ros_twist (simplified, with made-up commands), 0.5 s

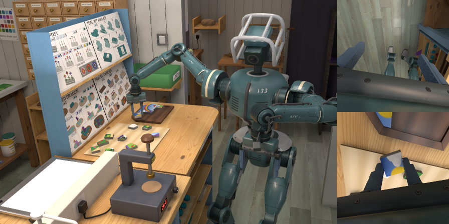R 126 -688 82, 0 0 -100, -68 73 0, 40. L 537 215 211, 0 0 -100, 0 -100 0, 110. Base. Camera 1554 583 886, -74 -54 -39, -57 82 -5

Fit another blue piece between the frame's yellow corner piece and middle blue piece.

right_twist: {linear: {x: -0.179, y: -0.129, z: -0.025}, angular: {x: 0.00, y: -0.01, z: -0.77}}
right_gripper: {position: 0.037}
left_twist: {linear: {x: 0.000, y: 0.000, z: 0.000}, angular: {x: 0.00, y: 0.00, z: 0.00}}
left_gripper: {position: 0.110}
cmd_vel: {linear: {x: 0.000, y: 0.000}, angular: {z: 0.000}}
